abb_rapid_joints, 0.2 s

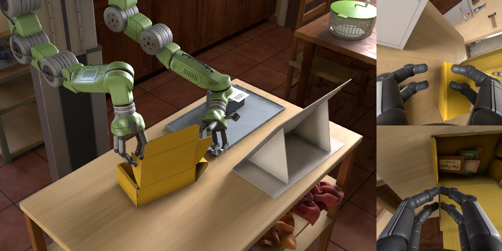R joints -12 6 65 42 37 -121 -34, 625 -99 168, 27 -1 -96, 6 100 1, 0, tips 17 -6 146, 18 7 146, -18 8 147, -18 -7 146. L joints 21 -14 75 16 83 -74 84, 623 193 70, 61 -61 -50, 0 -64 77, 40, tips 18 28 130, 18 -28 131, -18 -28 130, -18 28 131. Torso joints 746. Base. Camera 1579 -599 1068, -66 48 -59, 57 82 3
T_ROB_R: MoveAbsJ [-12.0,6.5,64.5,42.1,37.5,-120.7,-34.4], vmax, fine, tool0;
T_ROB_R: g_MoveTo 0.0;
T_ROB_R: Set_thumb [17.4,-6.5,146.3];
T_ROB_R: Set_index [18.4,7.1,145.8];
T_ROB_R: Set_middle [-18.4,7.6,147.0];
T_ROB_R: Set_ring [-18.4,-6.7,146.3];
T_ROB_L: MoveAbsJ [20.9,-13.9,75.2,16.1,83.0,-73.9,84.1], vmax, fine, tool0;
T_ROB_L: g_MoveTo 39.9;
T_ROB_L: Set_thumb [18.4,28.0,130.4];
T_ROB_L: Set_index [18.4,-27.8,130.6];
T_ROB_L: Set_middle [-18.4,-27.7,130.5];
T_ROB_L: Set_ring [-18.4,27.8,130.7];
Set_torso [746.1];
Set_base [0.0,0.0,0.0];

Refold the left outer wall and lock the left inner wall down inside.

T_ROB_R: MoveAbsJ [-11.9,6.6,64.5,42.0,37.6,-120.8,-34.3], vmax, fine, tool0;
T_ROB_R: Set_thumb [17.7,5.9,140.5];
T_ROB_R: Set_index [19.4,-9.4,136.8];
T_ROB_R: Set_middle [-17.4,-4.4,141.9];
T_ROB_R: Set_ring [-17.4,2.5,141.8];
T_ROB_L: MoveAbsJ [19.4,-14.0,75.3,16.2,82.6,-72.9,84.4], vmax, fine, tool0;
T_ROB_L: g_MoveTo 40.0;
T_ROB_L: Set_thumb [18.4,27.9,130.5];
T_ROB_L: Set_index [18.4,-27.8,130.5];
T_ROB_L: Set_middle [-18.4,-27.8,130.4];
T_ROB_L: Set_ring [-18.4,27.7,130.6];
Set_base [0.1,0.0,0.0];
